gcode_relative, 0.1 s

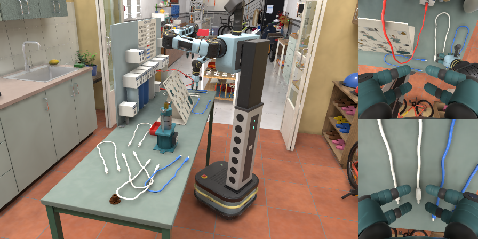R 464 -86 38, 3 2 -100, 62 -78 0, 22, tips 19 -19 109, 19 20 109, -19 20 109, -19 -19 109. L 382 82 334, 4 3 -100, 63 -78 0, 22, tips 19 19 109, 19 -20 109, -19 -19 109, -19 19 109. Base. Camera -953 1618 722, 62 -67 -40, -72 -69 3

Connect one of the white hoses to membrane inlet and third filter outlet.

T1 G91 G1 X0.3 Y0.4 Z-10.8 A0.0 B0.0 C0.0 S22.3
